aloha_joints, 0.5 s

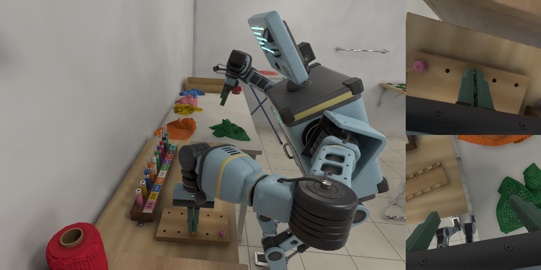R joints 133 59 -66 132 -77 107 -106, 396 -249 227, 26 0 -97, 0 -100 0, 110. L joints 135 66 -107 112 -97 95 -43, 469 404 52, -1 27 -96, 100 3 -1, 2. Torso joints 346. Base. Camera 429 841 567, 5 -89 -45, -100 -8 4
[2.349, 1.148, -1.867, 1.952, -1.696, 1.661, -0.756, 0.02, 2.325, 1.031, -1.157, 2.301, -1.344, 1.860, -1.847, 1.00, 0.346, 0.000, 0.000, 0.000]

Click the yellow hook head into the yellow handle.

[2.503, 1.095, -1.790, 1.907, -1.606, 1.751, -1.168, 0.00, 2.323, 1.031, -1.158, 2.300, -1.346, 1.859, -1.848, 1.00, 0.346, 0.000, 0.000, 0.000]
